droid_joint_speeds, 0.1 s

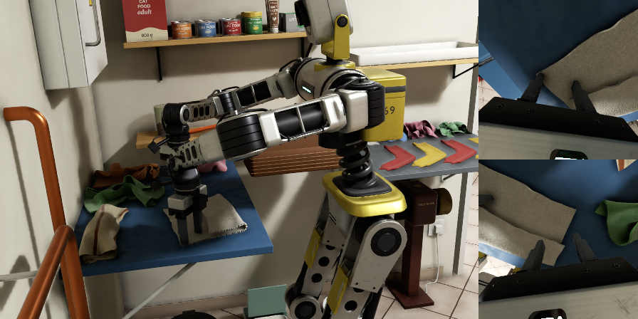R joints 66 31 -71 96 70 -98 11, 455 -122 85, 0 0 -100, 75 -66 0, 55. L joints 87 21 -111 90 87 -68 33, 444 70 16, 0 0 -100, -59 -81 0, 55. Torso joints 444. Base. Camera 452 1213 588, -12 -94 -31, -99 14 -5

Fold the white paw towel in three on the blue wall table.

[-0.02, -0.10, -0.06, -0.22, -0.08, 0.11, -0.27, 0.54, 0.00, 0.00, 0.00, 0.00, 0.00, 0.00, 0.00, 0.50, 0.000, 0.000, 0.000, 0.00]
